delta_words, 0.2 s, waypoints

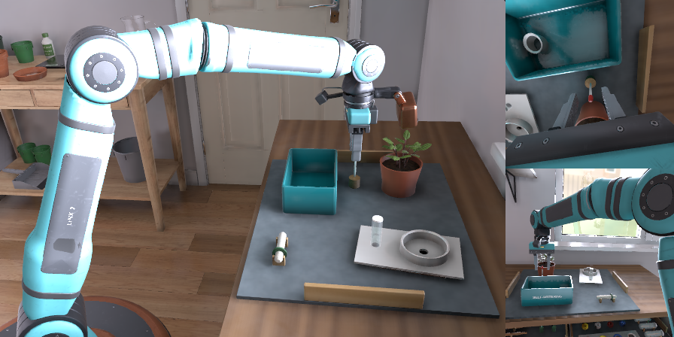R 221 523 1022, 0 100 0, 9 0 100, 44. Camera 633, -3 48 88, 100 6 0

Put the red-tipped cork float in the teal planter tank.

R left 1 down 1 away 1 tipaway 0 close 36
